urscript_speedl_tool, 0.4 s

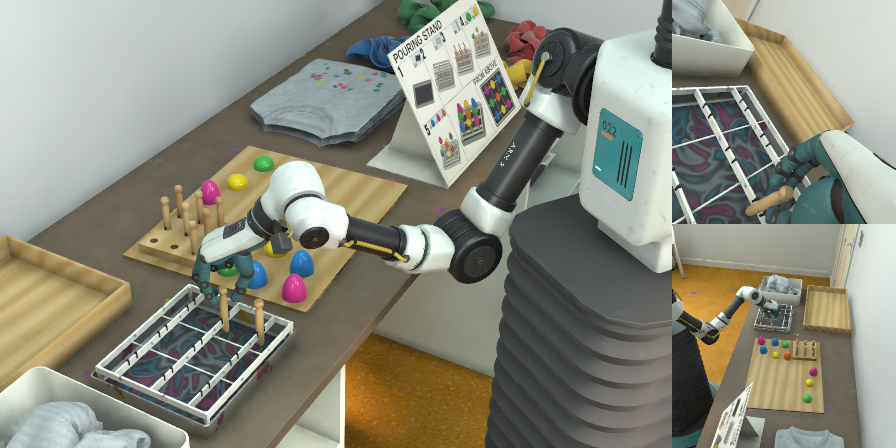R -174 929 1188, -8 100 2, -100 -8 -1, 18, tips 15 29 124, 25 62 126, 6 63 126, -10 42 57, -22 42 51. Base. Camera 1025, 0 56 83, 100 0 0

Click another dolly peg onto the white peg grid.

speedl(in_tool([-0.101, 0.074, -0.066, 0.02, -0.06, -0.15]), a=5)
rq_move(190)
set_thumb([0.000, 0.008, 0.000])
set_index([-0.003, -0.005, -0.002])
set_middle([0.000, -0.003, -0.001])
set_ring([0.000, -0.007, 0.012])
set_little([0.001, -0.004, 0.010])
set_base([0.000, 0.000, 0.000])
